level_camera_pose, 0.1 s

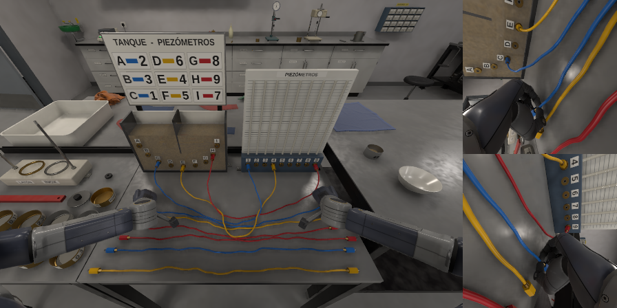R 379 619 392, 60 79 11, -19 1 98, 0, tips 17 39 105, 19 53 106, 7 43 70, -10 40 62, -21 39 57. L -349 619 375, -61 79 3, -6 0 -100, 0, tips 17 -39 104, 20 -53 106, 7 -44 70, -9 -40 62, -21 -40 57. Base. Head 0 41. Camera 622, 0 66 75, 100 0 0
R595655348560579511481501598000t500500500i500500500m500500500r500500500l500500500 L413655344439579503494500400000t500500500i500500500m500500500r500500500l500500500 B500500500 E500500

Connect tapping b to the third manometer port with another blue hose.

R592649349558581512475504597000t503516490i503485491m500500497r500500497l500500498 L413649345442581504486495401000t503484490i503516490m500500497r500500497l500500499 E499500
